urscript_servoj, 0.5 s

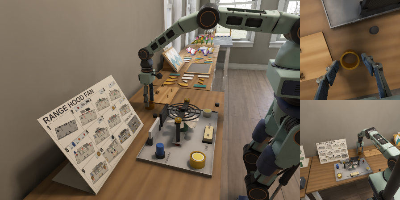R joints -7 75 -12 51 14 56 -6, 690 16 48, -1 0 -100, -2 100 0, 74. Torso joints 443. Base. Camera 295 935 535, 35 -83 -44, -93 -37 -5
servoj([-0.1138, 1.3091, -0.2112, 0.8831, 0.2458, 0.9763, -0.1005])
rq_move(119)
set_torso([0.443])
set_base([0.000, 0.000, 0.0000])

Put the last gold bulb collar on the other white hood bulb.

servoj([-0.1107, 1.3368, -0.2075, 0.8714, 0.2467, 0.9585, -0.1004])
